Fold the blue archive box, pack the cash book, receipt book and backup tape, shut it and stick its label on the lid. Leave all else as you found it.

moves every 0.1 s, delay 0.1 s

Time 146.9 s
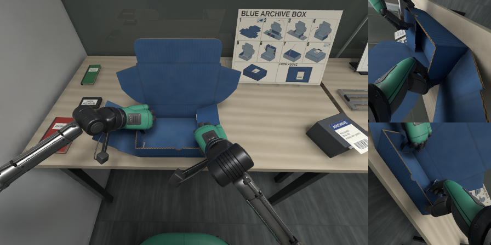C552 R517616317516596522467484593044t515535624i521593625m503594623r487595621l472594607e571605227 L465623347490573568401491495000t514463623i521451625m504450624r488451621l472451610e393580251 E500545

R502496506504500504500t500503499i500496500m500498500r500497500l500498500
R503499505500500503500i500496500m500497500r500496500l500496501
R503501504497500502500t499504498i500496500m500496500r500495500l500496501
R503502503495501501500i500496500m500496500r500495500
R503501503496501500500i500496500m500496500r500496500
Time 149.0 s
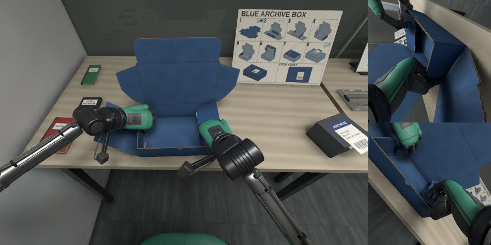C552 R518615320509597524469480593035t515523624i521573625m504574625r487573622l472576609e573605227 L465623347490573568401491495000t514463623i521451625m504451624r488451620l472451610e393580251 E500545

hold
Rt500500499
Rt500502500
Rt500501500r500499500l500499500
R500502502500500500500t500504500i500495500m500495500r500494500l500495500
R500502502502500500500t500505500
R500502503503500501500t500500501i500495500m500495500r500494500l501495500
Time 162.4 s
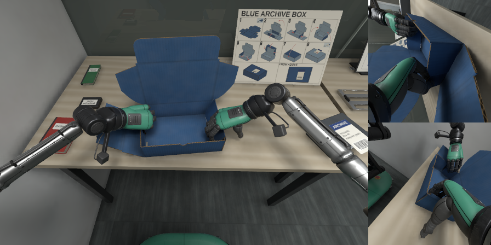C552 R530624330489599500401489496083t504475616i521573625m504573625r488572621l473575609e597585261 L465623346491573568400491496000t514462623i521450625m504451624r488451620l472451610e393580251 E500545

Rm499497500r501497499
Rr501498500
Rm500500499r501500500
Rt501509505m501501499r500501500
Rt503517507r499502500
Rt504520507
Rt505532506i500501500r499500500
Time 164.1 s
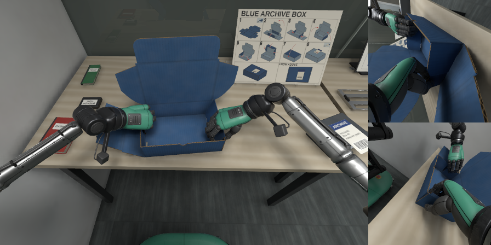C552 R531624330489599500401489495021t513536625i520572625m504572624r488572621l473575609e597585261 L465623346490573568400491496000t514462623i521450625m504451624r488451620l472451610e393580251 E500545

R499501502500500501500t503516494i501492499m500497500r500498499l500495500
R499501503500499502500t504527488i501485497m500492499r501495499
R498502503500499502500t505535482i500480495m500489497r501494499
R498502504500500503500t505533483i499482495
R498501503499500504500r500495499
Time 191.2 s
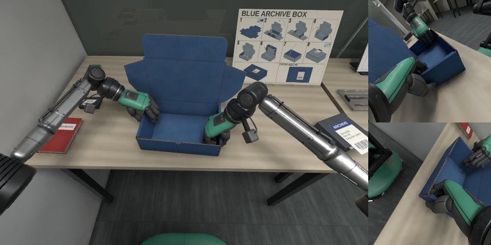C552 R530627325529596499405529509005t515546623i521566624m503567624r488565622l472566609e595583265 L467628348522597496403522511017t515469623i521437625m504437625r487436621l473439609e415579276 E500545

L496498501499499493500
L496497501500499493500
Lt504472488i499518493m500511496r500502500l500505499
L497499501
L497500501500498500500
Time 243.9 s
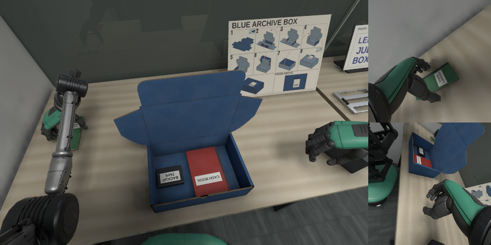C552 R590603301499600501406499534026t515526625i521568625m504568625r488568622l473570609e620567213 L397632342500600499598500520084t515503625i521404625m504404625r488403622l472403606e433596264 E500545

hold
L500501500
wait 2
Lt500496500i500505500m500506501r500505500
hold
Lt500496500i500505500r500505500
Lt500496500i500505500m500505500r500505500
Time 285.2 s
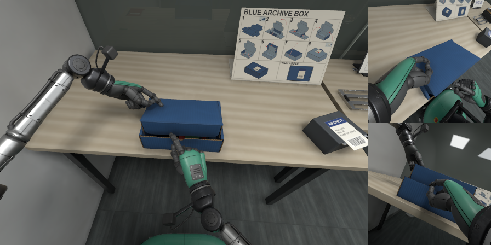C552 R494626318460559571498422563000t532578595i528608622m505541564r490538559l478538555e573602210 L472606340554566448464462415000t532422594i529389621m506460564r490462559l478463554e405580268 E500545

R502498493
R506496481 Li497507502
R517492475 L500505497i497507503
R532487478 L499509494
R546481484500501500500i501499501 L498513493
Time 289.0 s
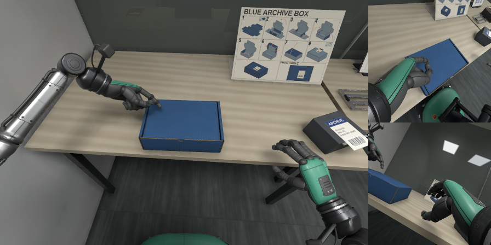C552 R569611305465556575493419558048t515516624i521578625m504581625r487584622l473589609e625549208 L472603336553566447464461415000t532422594i528387621m506460564r490462559l478463554e402580266 E500545

R571503498504502496500t500502500i500495500m500495500r500494500l500489500e483510469
R570503499503501497500t500501500i500498500m500496500r500494500l500492499e488509481 Li500501500
R569502500503501497500t500501500i500497500m499500500e491512490
R569502500503501497500t500499500i500499500r500499500l500501500e492518496
R568501500504501497500t500501500i500499500m500499500r500499500l500499500e494520502
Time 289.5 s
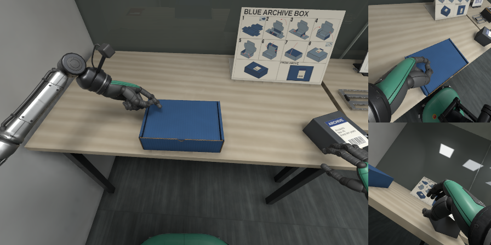C552 R604612305470553579489416553036t515521624i521571625m504573625r487573622l473574609e617553193 L472603336553566447464461415000t532422594i529390621m506460564r490462559l478463554e402580266 E500545

R568502499504501497500i500501500l500499500e500517512
R568501500504501497500
R568502500503501497500
R549501500502501497500
R523500501
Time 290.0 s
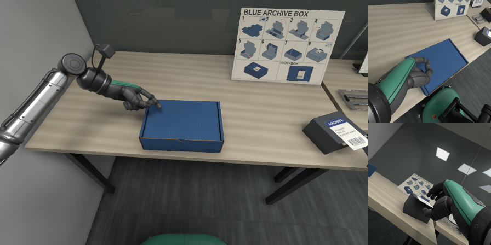C552 R638613305473550582485413547035t515522624i521572626m504572625r487572622l473574609e619560201 L472603336553566447464461415000t532422594i529390621m506460564r490462559l478463554e402580266 E500545

R504500500500501499500
hold
hold
R497502510
R494504520
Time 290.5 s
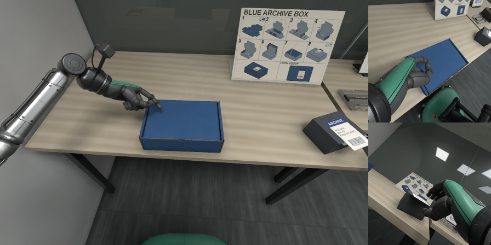C552 R641613305474550583485413547035t515522624i521572626m504572625r487572622l473574609e620560204 L472603336553566447464461415000t532422594i529390621m506460564r490462559l478463554e403580266 E500545

R492505526
R492505524500499500500
R492505523
R492504522
R495502515
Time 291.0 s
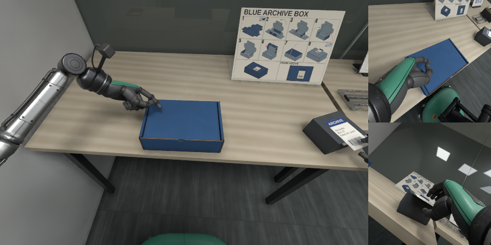C552 R637616317473549583484413547035t515522624i521572626m504572625r487572622l473574609e620564211 L472603336553566447464461415000t532422594i529390621m506460564r490462559l478463554e402580266 E500545

hold
hold
hold
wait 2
R500500499
hold
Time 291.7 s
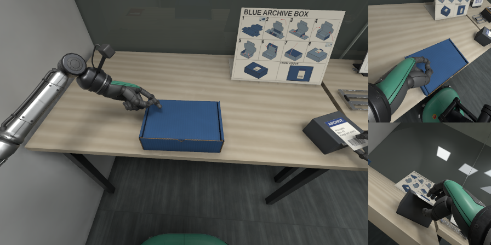C552 R636616320473549583484413547035t515522624i521572626m504572625r487572622l473574609e620566213 L472603336553566447464461415000t532422594i529390621m506460564r490462559l478463554e402580266 E500545

hold
hold
Rt500505500i500495500m500495500r500494500l500495500
hold
Rt500505500i500494500m500495500r500494500l500495500
Rt500504500i500494500m500495500r500494500l500495500
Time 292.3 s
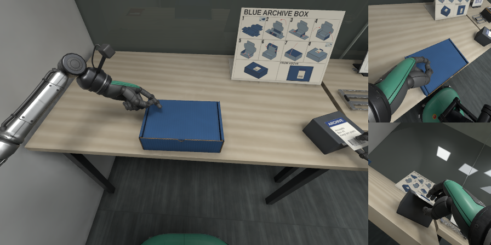C552 R636616319473549583484413547026t515526624i521568626m504568625r487567622l473570609e620566213 L472603336553566447464461415000t532422594i529390621m506460564r490462559l478463554e402580266 E500545

Rt500504500i500494500m500495500r500494500l500495500
Rt500504500i500494500m500495500r500494499l500495500
Rt500504500i500494500m500495500r500494499l500495500
Rt500504500i500494500m500495500r500494500l500495500
Rt500505500i500494500m500495500l500495500
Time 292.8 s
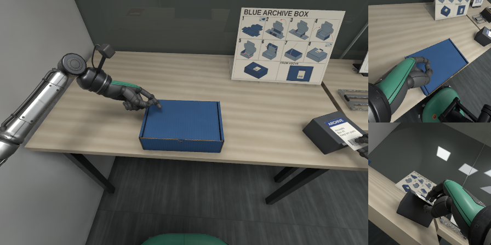C552 R636616319473549583484413547012t515532624i521558626m504560625r487558621l472562609e620566213 L472603336553566447464461415000t532422594i529390621m506460564r490462559l478463554e402580266 E500545

Rt500505500i500495500m500495500r500495500l500495500
Rt500505500i500499499m500495500r500496500l500495500
Rt500505500m500495500r500497500l500495500
Rt500505500m500500499r500499500
Rt500504500i500499500m500498499r500499499l500497500
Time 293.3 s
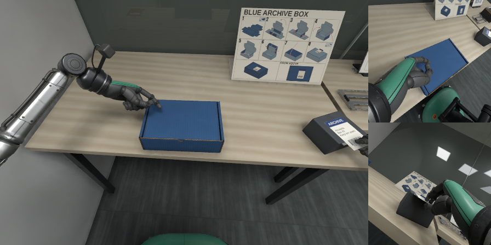C552 R636616319473549583484413547004t515537625i521556625m504555627r487553622l472554609e620566213 L472603336553566447464461415000t532422594i529390621m506460564r490462559l478463554e403580266 E500545

Rt501506498i500497499m500496498r500498499l500497500
Rt501509496i500494498m500494498r501497499
Rt501512495i499493497m500494497r501497499
Rr501497499
Rt501509497m501494498
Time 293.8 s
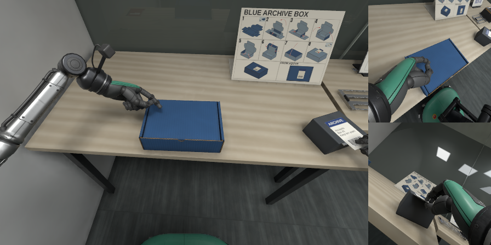C552 R636615320473549583484413546000t515541624i521554625m503555626r488553622l472551609e620566213 L472603336553566447464461415000t532422594i529390621m506460564r490462559l478463554e403580266 E500545

hold
hold
hold
R500497500
R500488501
R499480502
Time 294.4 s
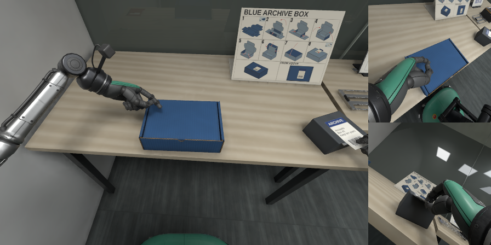C552 R636614319473549583484413547000t515541624i520554624m504554626r488552622l472551609e620565213 L472603336553566447464461415000t532422594i529390621m506460564r490462559l478463554e403580266 E500545

R499475502
R499472501
R500469500
R500467499
R500465498
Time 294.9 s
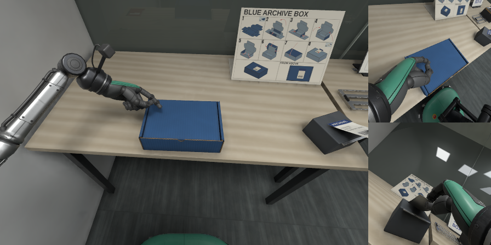C552 R636601320473550583484413547000t515542623i520553624m504553625r488550621l472551609e622558208 L472603336553566447464461415000t532422594i529390621m506460564r490462559l478463554e402580266 E500545

R500471498e497494486
Re497501492
R501496499
hold
hold
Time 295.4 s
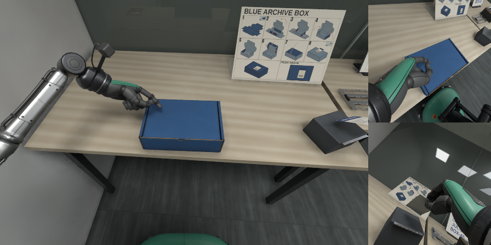C552 R636592319473550583484413547000t515542623i520553624m504553625r488550621l472551609e621555203 L472602336553566447464461416000t532422594i529390621m506460564r490462559l478463554e402580266 E500545

R500500500
Re495512498
Re489523495
Re485530495
Re484530497
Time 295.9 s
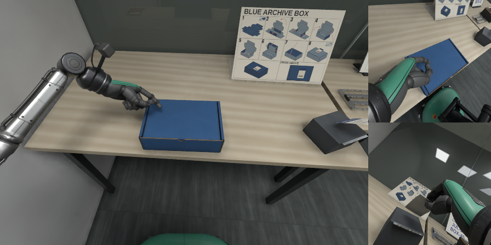C552 R636592319473550583484413547000t515542623i520553624m504553625r488550621l472551609e619559202 L472603336553566447464461415000t532422594i529390621m506460564r490462559l478463554e402580266 E500545

Re483530499
Re483530502
Re482530504
R499499500e481529506
R479500504500503500500e476526496 L499499505506506501500
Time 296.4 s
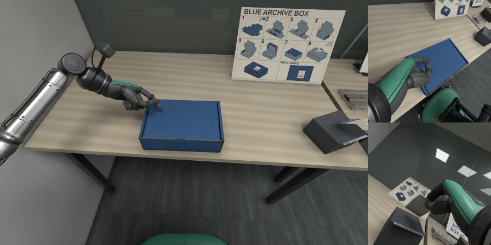C552 R636592319473550583484413547000t515542623i520553624m504553625r488550621l472551609e611574202 L472603336553566447464461416000t532422594i529390621m506460564r490462559l478463554e402580266 E500545

R450500508500507500500t500507498e469521481 L498500511515514502500
R429501510500510500500 L498501515521520503500
R424499510500510500500 L498502515522521504500
R425498511500509500500 L498502515522521504500
R425498511500507500500 L498502515522522504500
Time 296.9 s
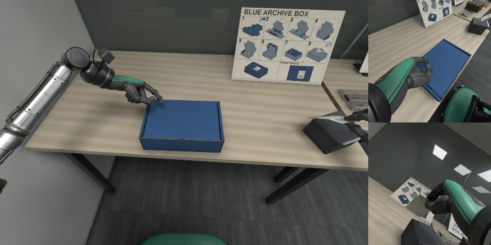C552 R610592324485550585490413549000t515542624i520553624m504553625r488550621l472551609e596584194 L470604342536582455443482420000t532422594i529390621m506460564r490462559l478463554e405579270 E500545

R426497512500504500500 L498502514523522504500
R426496512500502500500 L497502514523522504500
R427494512 L497502514522522504500
R427494511500499500500 L497502514522522504500
R427495511 L497503513522521504500
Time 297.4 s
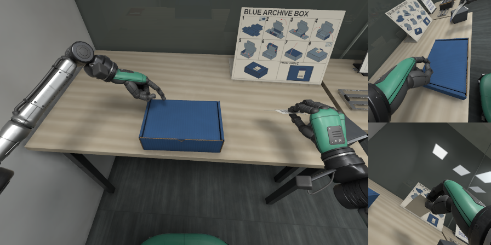C552 R573590330490550586494413550000t515542624i520553624m504553625r488550621l472551609e587590193 L468606350517596480416503445000t532422594i529390621m506460564r490462559l478463554e407577273 E500545

R427496512e484519523 L497504513522521504500
R427498512500501500500e472523524 L498502510516516503500
R427501512500503500500e457524524 L499501505508508501500
R426504511500505500500e450522524
R425505512500507500500e455518530
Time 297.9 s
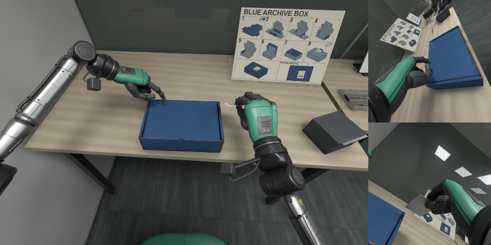C552 R536589336493550586495413550000t515542624i520553624m504553625r488550621l472551609e574600203 L467607356510599502405510470000t532422594i529390621m506460564r490462559l478463554e408576275 E500545

R424507512500509500500e466514540
R425507512500509500500e473511550
R446504508500507500500e483506541
R474502503
Rt499507498m500496498
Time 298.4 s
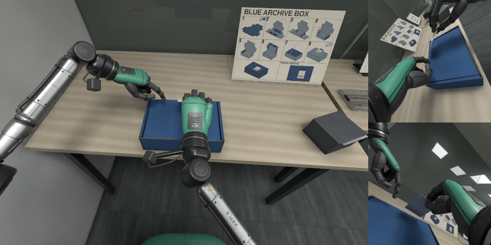C552 R504592341505550586503413550000t515542624i520553624m504553625r488550621l472551609e557607222 L467607356511599502405511470000t532422594i529390621m506460564r490462559l478463554e408576274 E500545

hold
hold
hold
R500510499t499507497i500494499l501499500e511501504
R501519498e519500509 L502500500
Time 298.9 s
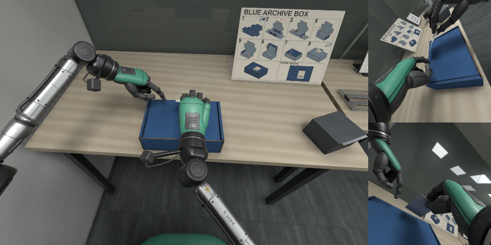C552 R504592341504550586503414550000t515542624i520554624m504553625r488550621l472551609e556607224 L467607356511599502405511470000t532422594i529390621m506460564r490462559l478463554e408576275 E500545

R502524496e523499511 L512501498
R501522494498499500500e521498509 L524502496
R501522491496499500500e518498506 L531504494
R500520490495500500500e511499501 L532504494
R500520490492500500500e507499498 L530505495
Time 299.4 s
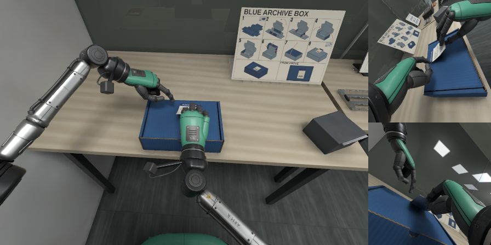C552 R504603338503553585502415553000t515541624i520552625m504552625r488550621l473550609e566606228 L476609354510599502405510470000t532422594i529390621m506460564r490462559l478463554e411578275 E500545

R499519490490500500500e503500496 L528507495500499500500
R500512494492500500500 L521511495
R500505497 L514515495
L506516497
L503516498
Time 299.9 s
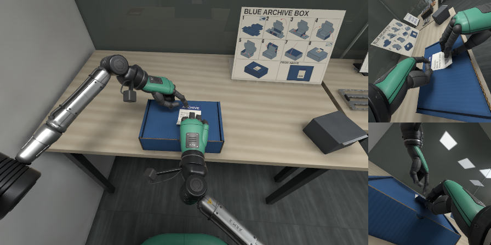C552 R504610335503562578502421562000t515541624i520552625m504552625r488550621l473550609e567606226 L487614352510599502405510469000t532422594i529390621m506460564r490462559l478463554e416581276 E500545

L501515499
L500514500
hold
L500509499i499502501
hold
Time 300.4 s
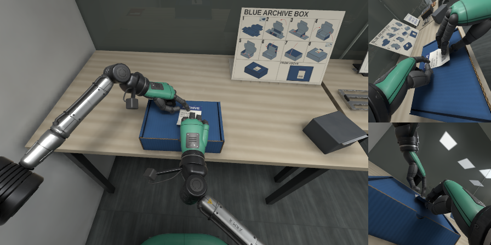C551 R504610335504562579502421562000t515541624i520553625m504552625r488550621l473550609e568606227 L487618352512599503406513469000t532422594i530388620m506460564r490462559l478463554e417583275 E500545

hold
Li499504502
Li499505502
Rt500507498i500496498m500498499 Li498506503
R500499501t500502500i500499500m500499500
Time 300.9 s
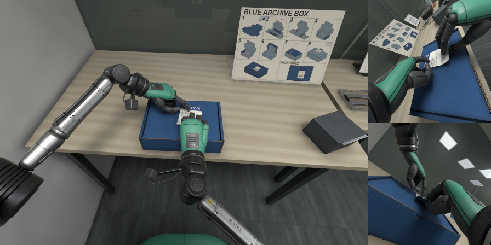C552 R504610335504562579502421562000t515541624i521553625m504552625r488550621l473550609e568606227 L487618352513599503406513469000t532422594i530387620m506460564r490462559l478463554e417583275 E500545

Rt500499500i500501500m500501500r500501500 Li498507503
R500498501t500499500i500501500m500501500r500502500l500502500 Li498507503
Rt500498500i500502500m500502500r500503500l500503500 Li498507503
R500498501t500497500i500503500m500503500r500503500l500504500 Li498508503
Rt500494500i500506500m500507500r500507500l499507500
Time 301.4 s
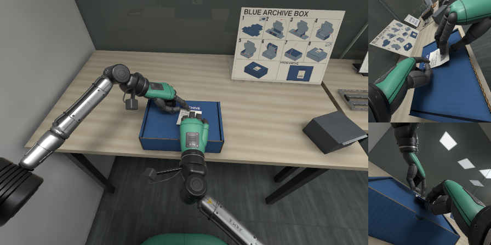C552 R504609335503562579502421562001t514539624i521555625m504554625r488552621l473552609e567606227 L488618352513599503406514469000t532422594i529388621m506460564r490462559l478463554e417583275 E500545

R501499500t500491500i500507500m500508500r500509500l500511500
R500499499t500491500r500508501 Li498508503
R500499498t500492500l500507500 Li498509503
R500498497t500494500
R500499495r499501500 Li498509503
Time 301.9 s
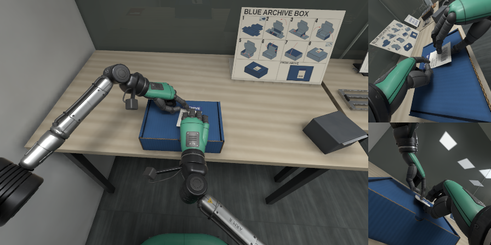C552 R504609335504562579502421562018t515529624i521562625m504562625r488562622l473564609e567606227 L488618352514599503406514470000t532422594i529388621m506460564r490462559l478463554e417583274 E500545

R499499494 Li498510503
R499499494t499499500
R500500497t499501500
R500501498t499504500
R500501498t500504500 Li498510504
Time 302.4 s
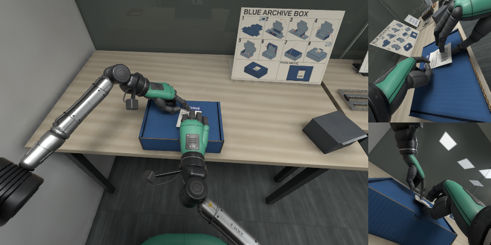C552 R503608333503562579502421562020t515527624i521562625m504562625r487563622l472565609e568606226 L488618352513599503406514469000t532422594i529389621m506460564r490462559l478463554e417583275 E500545

R500500498
R500500498 Li498511504
R500500498
R500500497
R500500497 Li498511503
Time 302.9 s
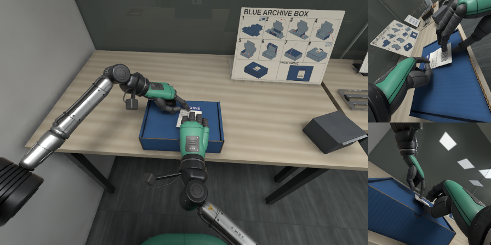C552 R503608331504562579502421562016t515531624i521562625m504562625r487563622l472565609e568606225 L488618352513599503406514469000t532422594i529389621m506460564r490462559l478463554e417583275 E500545

R500500497
R500500496
R499500494 Li498511503
R499500491
R499499490 Li498512504
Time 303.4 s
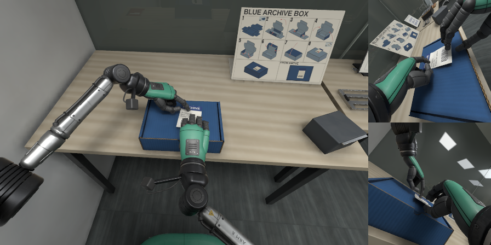C552 R503608329503562579502421562016t515531624i521562625m504562625r487563622l472565609e569606223 L488618352513599503406514470000t532422594i529389621m506460564r490462559l478463554e417583275 E500545

R500499489
R500499490
R500500493
hold
hold
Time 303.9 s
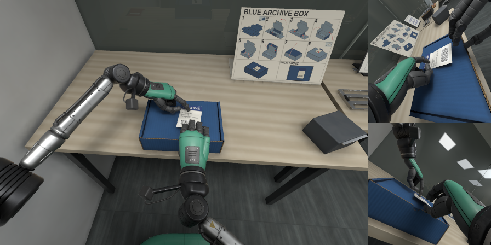C552 R503608324504562579502421562016t515531624i521562625m504562625r487563622l472565609e570605219 L488618352513599503406514469000t532422594i529389621m506460564r490462559l478463554e417583275 E500545

Li497513504
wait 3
R499501503
Li498513504
hold
hold
R516491502t500497500i500503500m500503500r500503500l500503500 L499504498499500504500
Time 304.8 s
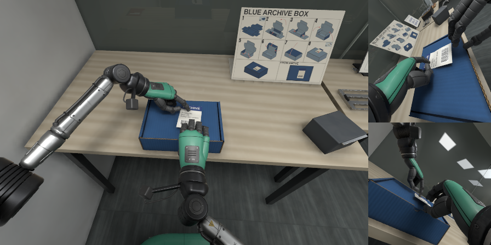C552 R503608324504562579502421562016t515531624i521562625m504562625r487563622l472565609e569605220 L488618352514599503406514470000t532422594i529390621m506460564r490462559l478463554e417583275 E500545

R533482503499499500500t500492500i500509500m500509500r500509500l500509500 L499501494499501504500
R547478506497496500500t500486500i500514500m500514500r501510500l500513500e545486496 L499500489
R553481507495492499500t500486500i500514500m500514500r501511500l501512500e558477500 L499501484
R559482509493488499500r500510500l500508500e573464505 L498502480
R562483509492485499500l500505500e583446509 L498503478i501508502
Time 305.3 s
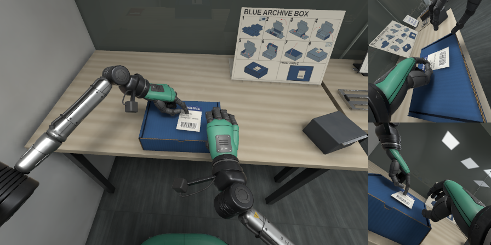C552 R522600326498565576497424565046t515517624i521577625m504578625r488575622l473579609e585600218 L488617347512599503405512470000t532422594i526396623m506460564r490462559l478463554e415583273 E500545

R563483510491484499500l500502500e585425511 L498504478i502507502
R562484510491485498500e575408510 L498504479
R552485509492488498500e554411509 L498503481i503505501
R540488507493490499500e532429504 L498504484i503503501
R534490507494491499500e516453495 L498503487
